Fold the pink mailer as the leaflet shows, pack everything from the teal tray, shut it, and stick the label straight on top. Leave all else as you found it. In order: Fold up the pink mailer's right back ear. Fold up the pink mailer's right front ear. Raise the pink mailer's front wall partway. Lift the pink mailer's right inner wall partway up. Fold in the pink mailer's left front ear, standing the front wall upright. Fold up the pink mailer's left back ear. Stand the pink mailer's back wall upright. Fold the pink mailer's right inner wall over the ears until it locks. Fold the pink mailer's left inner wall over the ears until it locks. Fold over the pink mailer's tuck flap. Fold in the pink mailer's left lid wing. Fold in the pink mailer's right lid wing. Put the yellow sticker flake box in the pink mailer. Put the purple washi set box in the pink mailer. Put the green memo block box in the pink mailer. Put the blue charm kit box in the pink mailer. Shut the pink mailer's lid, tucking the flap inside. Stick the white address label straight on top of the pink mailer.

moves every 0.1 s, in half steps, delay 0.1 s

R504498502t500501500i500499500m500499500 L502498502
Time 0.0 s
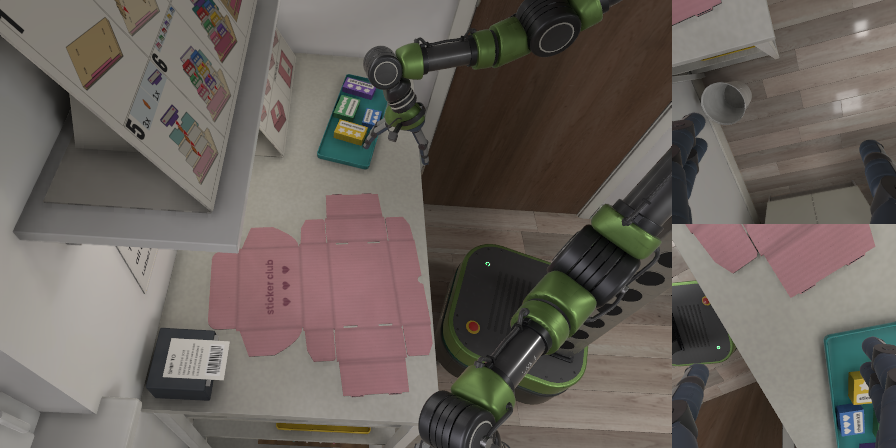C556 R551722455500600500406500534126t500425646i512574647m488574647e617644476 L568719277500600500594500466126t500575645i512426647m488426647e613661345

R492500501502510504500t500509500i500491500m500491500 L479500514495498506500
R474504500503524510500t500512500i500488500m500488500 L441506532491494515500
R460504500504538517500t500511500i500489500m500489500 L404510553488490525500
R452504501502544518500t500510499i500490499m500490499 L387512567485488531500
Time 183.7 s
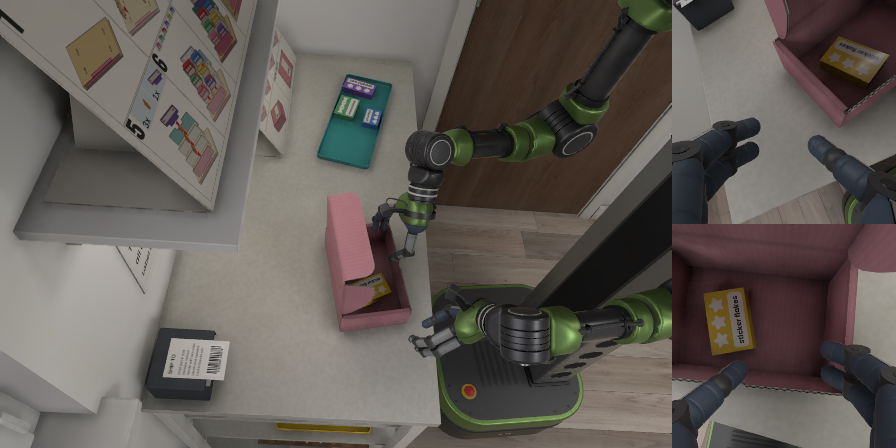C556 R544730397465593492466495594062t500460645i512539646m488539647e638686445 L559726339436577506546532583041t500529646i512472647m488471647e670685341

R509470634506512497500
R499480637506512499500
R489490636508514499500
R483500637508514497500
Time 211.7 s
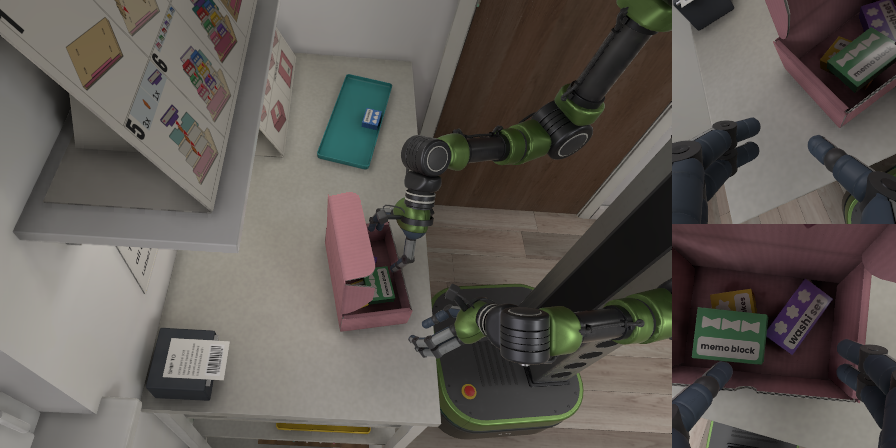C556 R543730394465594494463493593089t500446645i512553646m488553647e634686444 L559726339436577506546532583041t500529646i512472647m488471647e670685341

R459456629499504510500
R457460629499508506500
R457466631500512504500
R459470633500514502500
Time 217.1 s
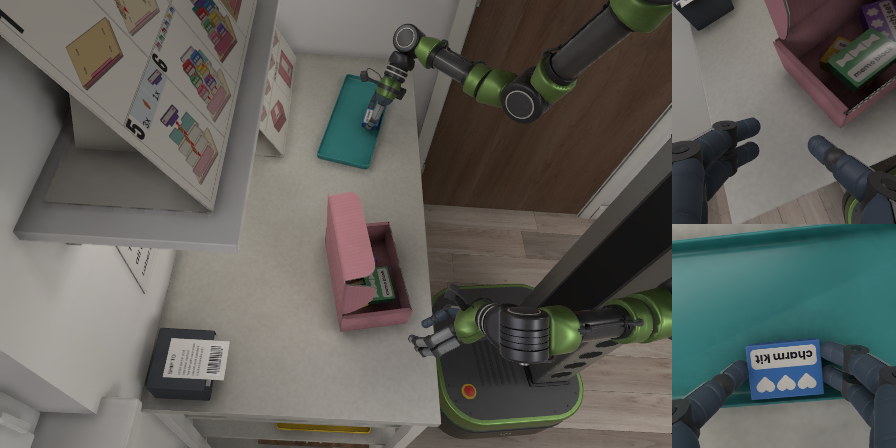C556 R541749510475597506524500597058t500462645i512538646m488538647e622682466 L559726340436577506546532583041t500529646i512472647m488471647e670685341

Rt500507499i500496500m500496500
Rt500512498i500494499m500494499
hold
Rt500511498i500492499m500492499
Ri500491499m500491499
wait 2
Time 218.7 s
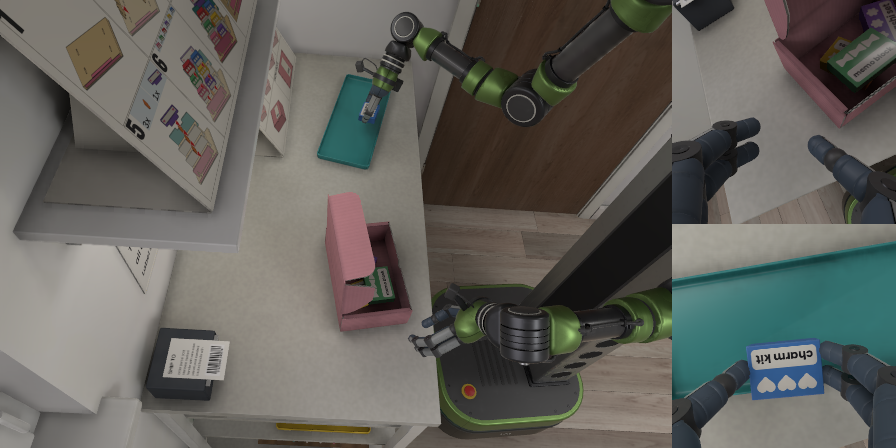C556 R536737503479598506531501595056t500464645i512537647m488537647e621683463 L559726340436577506546532583041t500529646i512472647m488471647e670685341

R517472361505526492500
R529470362506526497500
R537468365506524499500
R545464370506524503500
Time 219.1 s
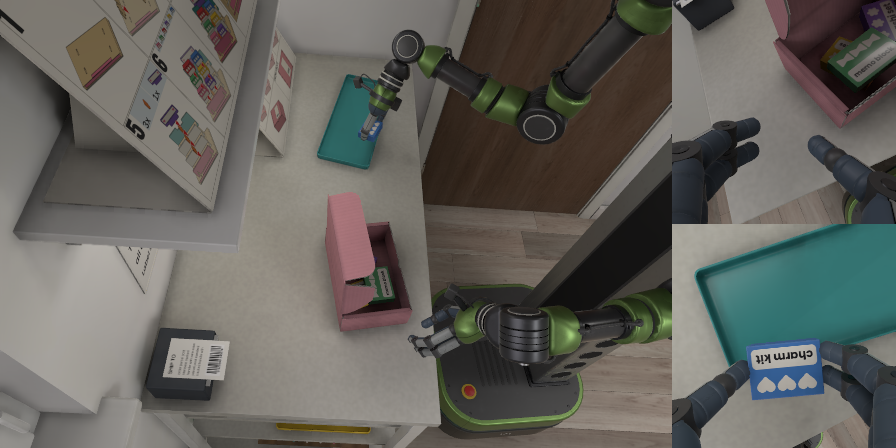C556 R538732481486598511545496589056t500464645i512537647m488537647e630686452 L559726339436577506546532583041t500529646i512472647m488471647e670685341

R550460374504524504500
R556456377501522508500
R558450379499522510500
R560448381497520514500
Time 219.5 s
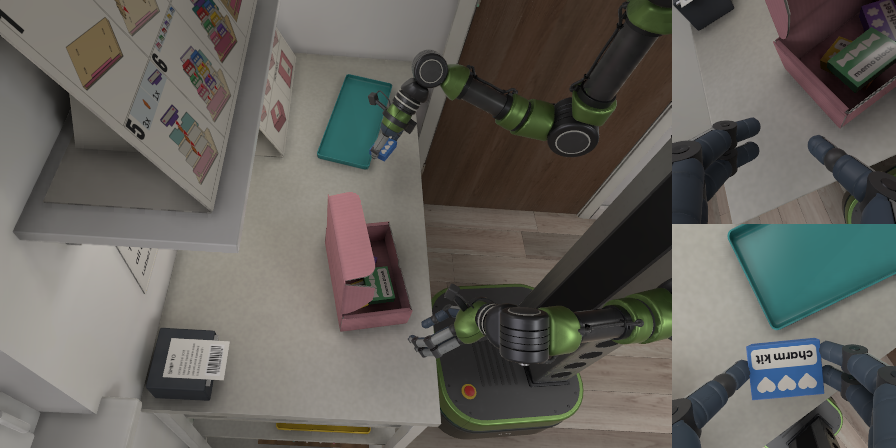C556 R545726461487598516557494582056t500464645i512537647m488537647e645686446 L559726339436577506546532583041t500529646i512472647m488471647e670685341

R558446381494518516500
R552448380490516517500
R544454378488512519500
R526470372486508517500
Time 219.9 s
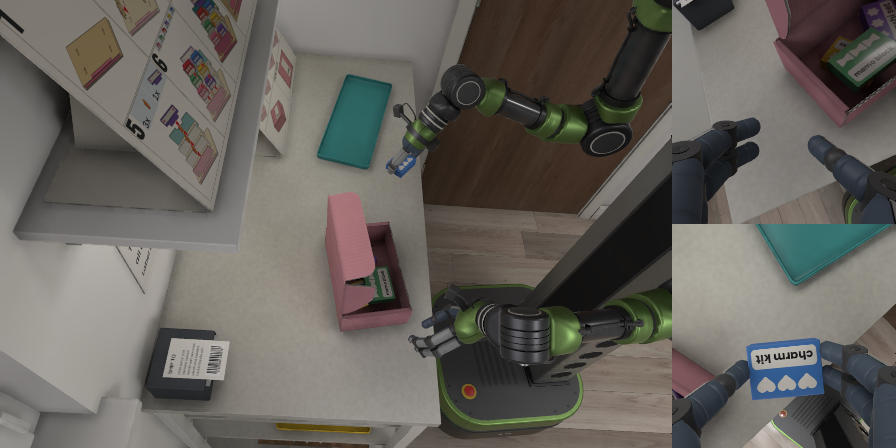C556 R554718441481597516566500575056t500464645i512537647m488537647e660685447 L559726339436577506546532583041t500529646i512472647m488471647e670685341

R506490370487502515500
R480518374489498511500
R459540382493492505500
R442558390498490500500
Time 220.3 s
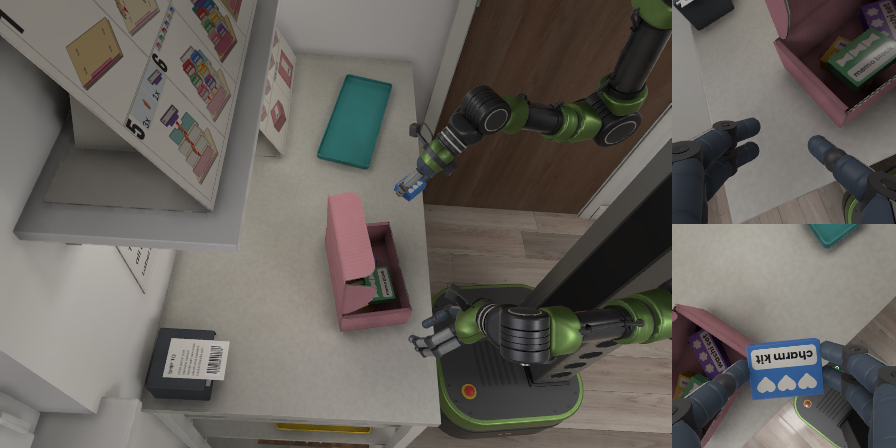C556 R556715421473596511568511573056t500464645i512537647m488537647e662684453 L559726339436577506546532583041t500529646i512472647m488471647e670685341

R431566399502488496500
R422572408505488494500
R418572414509486493500
R411570419511486489500
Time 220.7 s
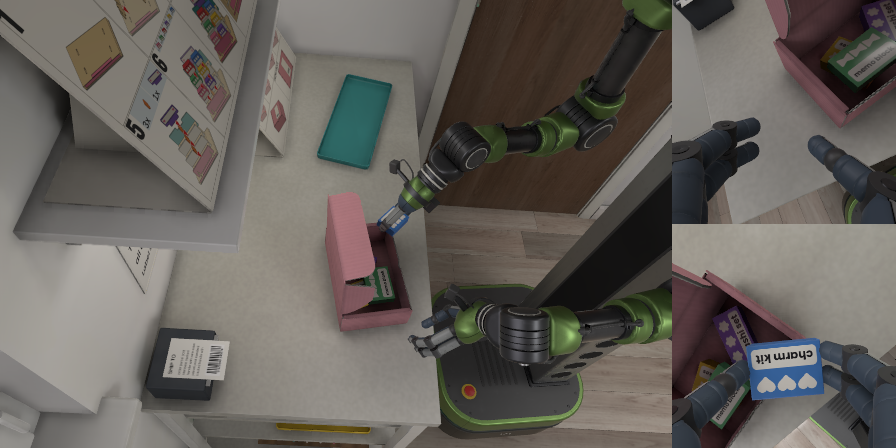C556 R545725404473596510563510577056t500464645i512537647m488537647e648686450 L559726339436577506546532583041t500529646i512472647m488471647e670685341

R413566427511486489500
R435562448509490491500
R464556472
R489546491
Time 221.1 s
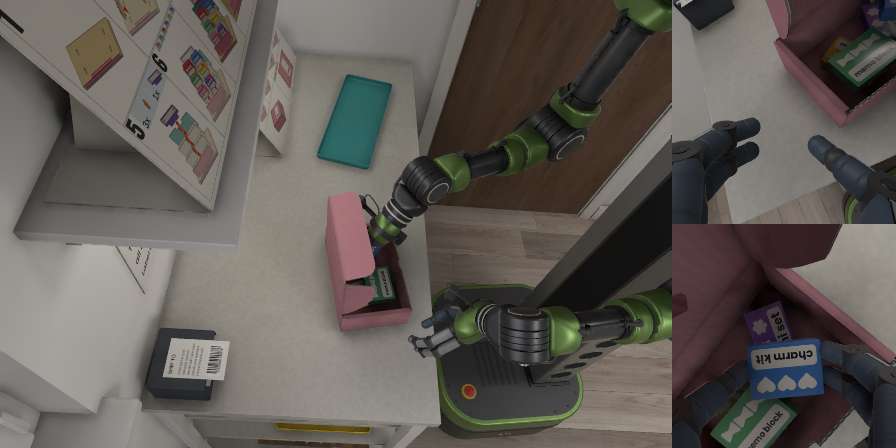C556 R531737391478597515558501581056t500464645i512537647m488537647e629685440 L559726339436577506546532583041t500529646i512472647m488471647e670685341

R500534500
R502520502
R504516502
hold
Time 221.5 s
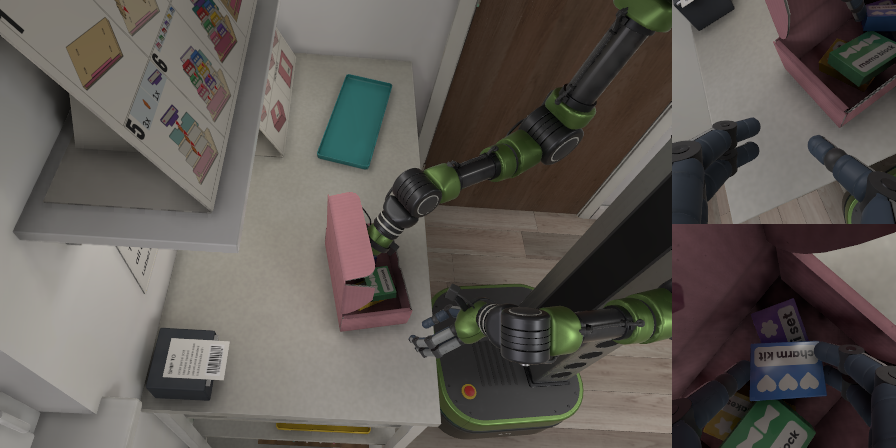C556 R530742390479596515557500582053t500465645i512533645m488538647e627685438 L559726339436576506546532583041t500529646i512472647m488471647e670685341

hold
hold
hold
R500500502500500500500
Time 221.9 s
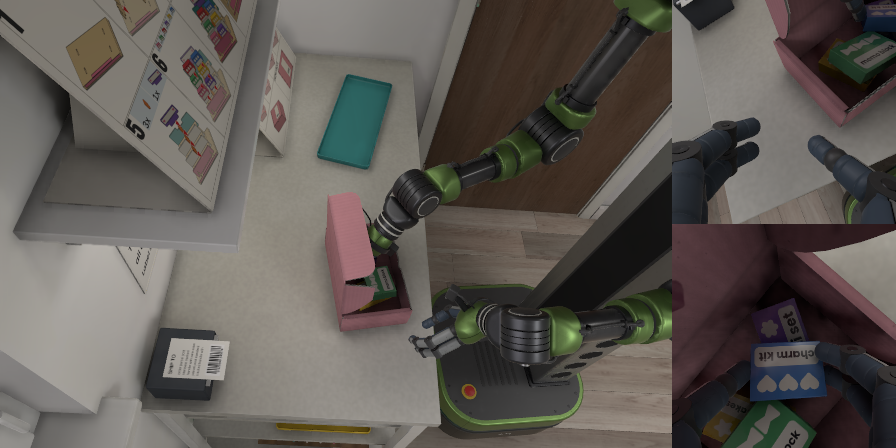C556 R530742390478596516557499582053t500466645i512534645m488538647e627685438 L559726339436577506546532583041t500529646i512472647m488471647e670685341

hold
hold
Rt500508499i500495500m500489498
hold
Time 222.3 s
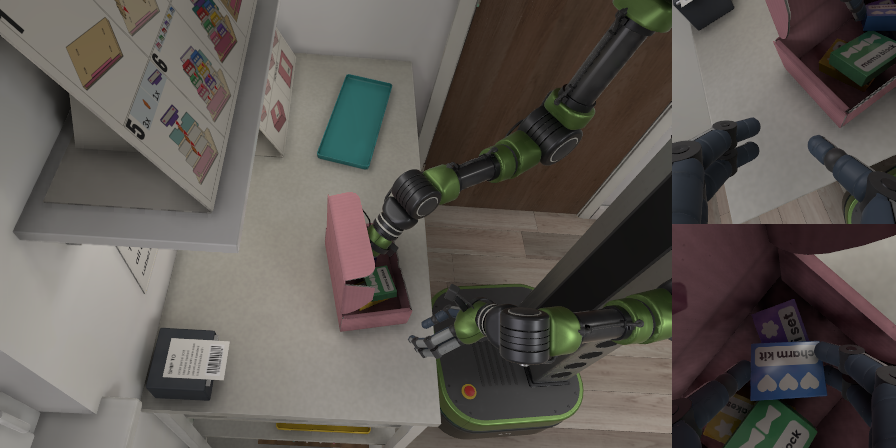C556 R529742390479596517557498582053t500466645i512534646m488538647e626685438 L559726339436577506546532583041t500529646i512472647m488471647e670685341

hold
R502498500500500500500
hold
hold
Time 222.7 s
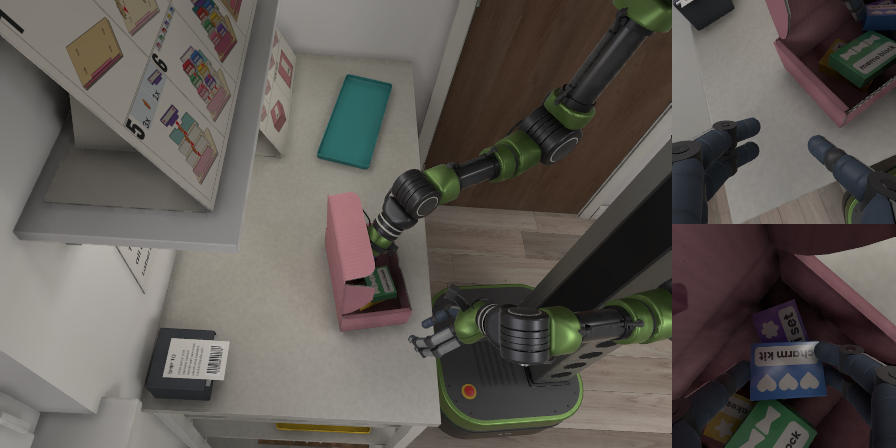C556 R529742390479596517557498582053t500465645i512533646m488538646e626685438 L559726339436577506546532583041t500529646i512472647m488471647e670685341

hold
hold
hold
hold
hold
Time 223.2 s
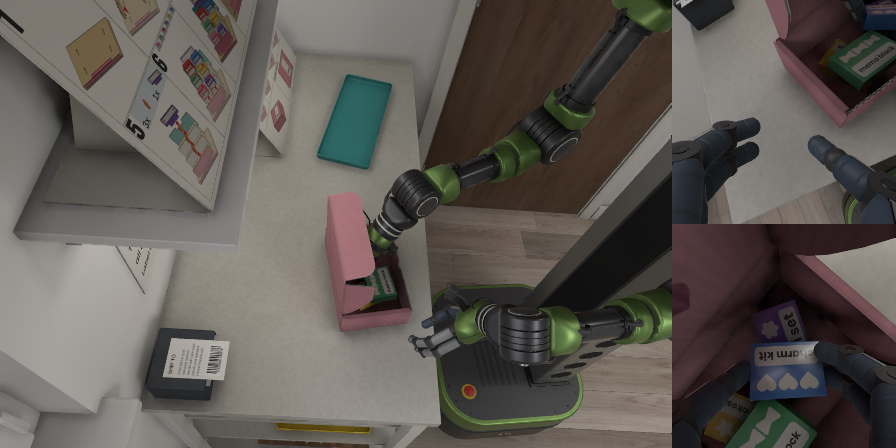C556 R529741390479596517557498582053t500465645i512533646m488538646e626685438 L559726339436577506546532583041t500529646i512472647m488471647e670685341

hold
Rt500504500i500498500m500495500
Rt500501500i500499500m500499500
Rt500499500i500502500m500502500
Rt500497500i500503500m500503500
Rt500496500i500505500m500504500
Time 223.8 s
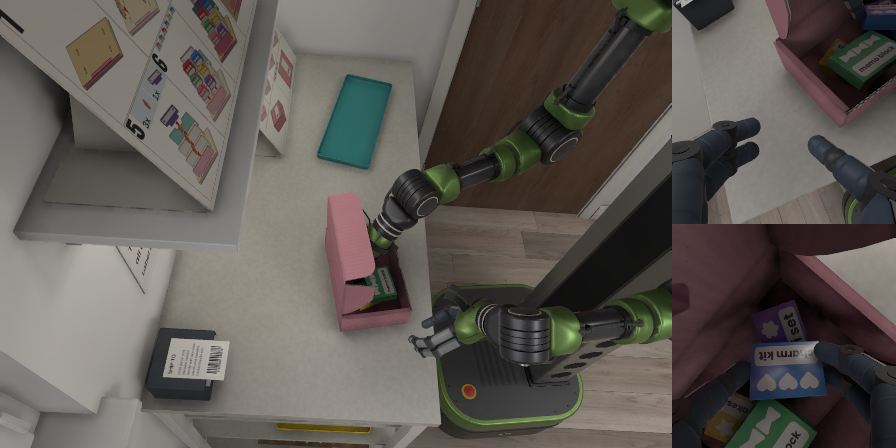C556 R529741390479596517557498582055t500464645i512534646m488539647e626685438 L559726339436577506546532583041t500529646i512472647m488471647e670685341

Rt500493500i500509500m500506500
Rm500503500
Ri500505500m500500499
Rm500498500
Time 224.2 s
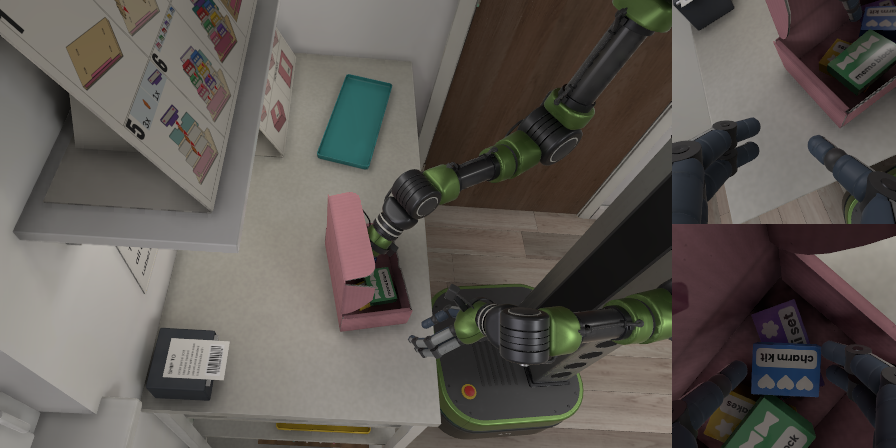C556 R529742390479596517557498582067t500458645i512541646m488544647e626685438 L559726339436577506546532583041t500529646i512472647m488471647e670685341

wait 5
R500498502496500500500
R500498504
hold
hold
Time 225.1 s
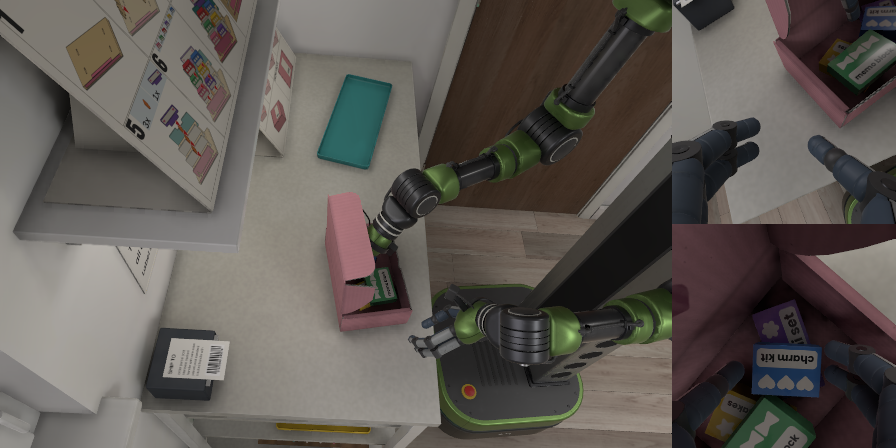C556 R529742390479597516557499582068t500457645i512542646m488542647e626685438 L559726339436577506546532583041t500529646i512472647m488471647e670685341

hold
hold
R504478502 L476468516500494498500t500508500i500492500m500492500
R508462503500498502500 L451438531500490496500t500516500i500484500m500484500
R512466503505490513500 L432408544502484496500t500524500i500476500m500477500
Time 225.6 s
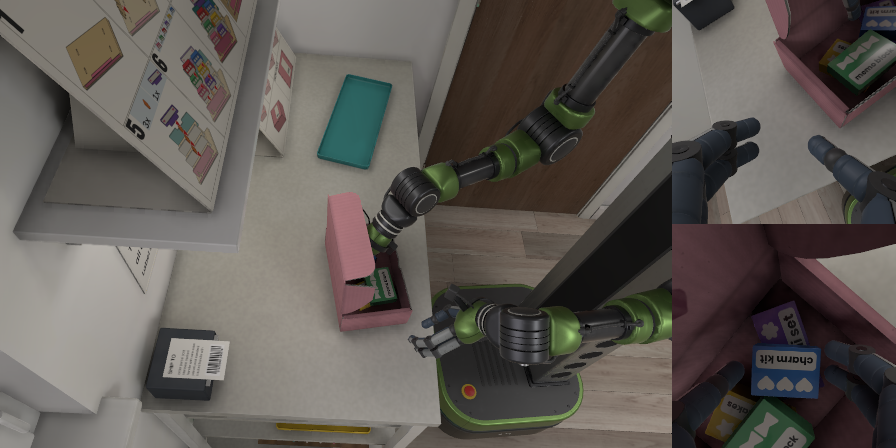C556 R529741390479597515557500582068t500457645i512542646m488542647e627685438 L558726340436577506546532583043t500530646i512471647m488470647e670685341

R516486504510478521500 L429398547504482496500
R518500502515470530500 L433390546508480497500
R520504502517466534500 L436386542510476499500m500495499
R522502502519466536500 L436384538512474499500
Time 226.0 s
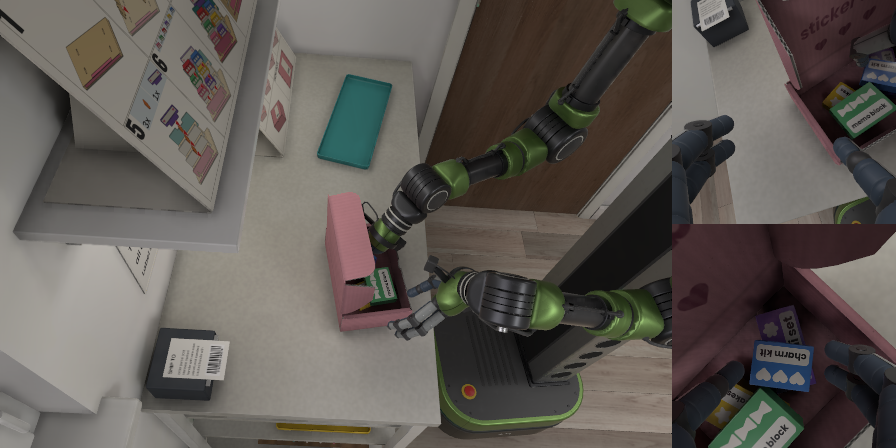C556 R531737391469594517549501587068t500457645i512542646m488542647e631686441 L547711346438578501538529588087t500553646i512448647m488449647e658686337

R522500502519468536500 L432388538514470501500
R524498502521468534500 L420402539516468500500
R524494502521468534500 L408420541518466500500
R526492502521468532500 L395456546518466498500
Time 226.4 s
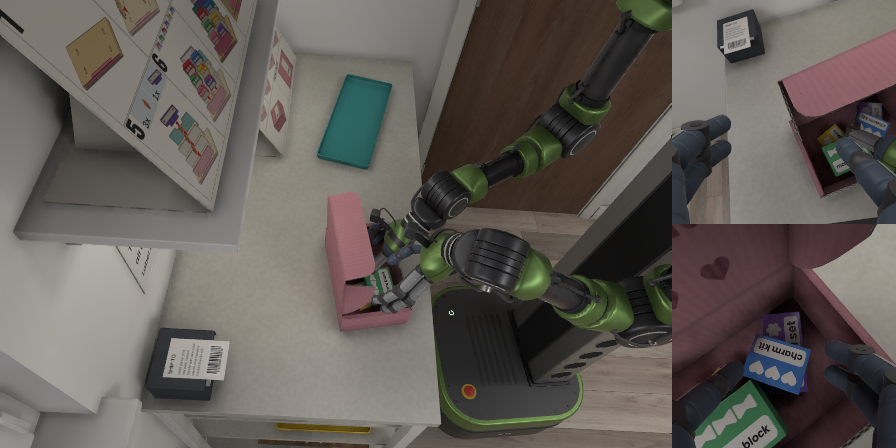C556 R534737391448584518532499595068t500457645i512542646m488542647e640687445 L536693352438579497524523594090t500554646i512447647m488447647e642686337

R526488502523468532500 L389492550516470498500
R528486501523468534500 L391528552512476497500
R528484501525468535500 L398556555508480497500
R530482501525468533500 L410578554504486496500
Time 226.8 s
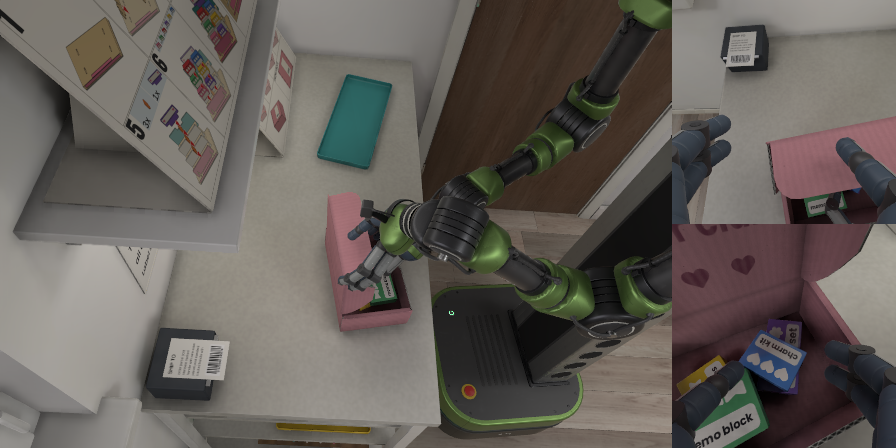C556 R537736391431570517516492598068t500457645i512542646m488542647e647686451 L518689360441580493507513599090t500554646i512447647m488447647e626683339

R530480501525468533500 L425586551500490496500
R532480499525468531500 L450568535498494498500
R532480497527470531500 L476540520
R532478497527470531500
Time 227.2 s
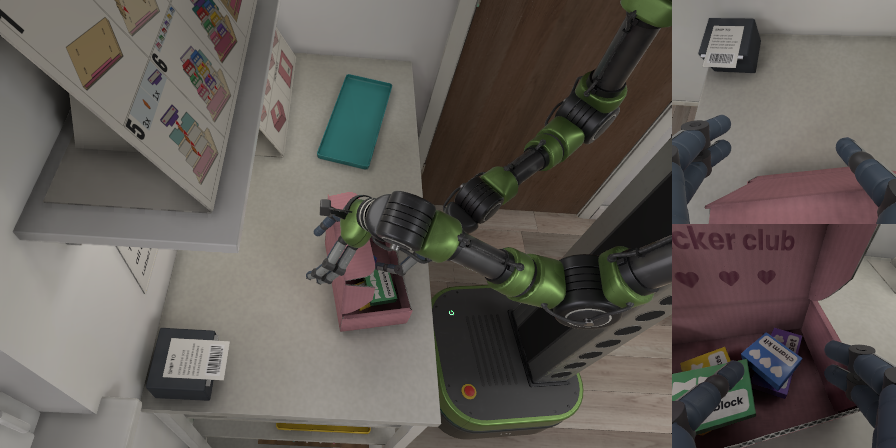C556 R541732391417554512501479598068t500457645i512542646m488542647e653685456 L504701368443582490500512599090t500554646i512447647m488447647e617680342

R532478497529470531500
R533478495529470531500
R533480495531470531500
R531480495531470531500 L502500500
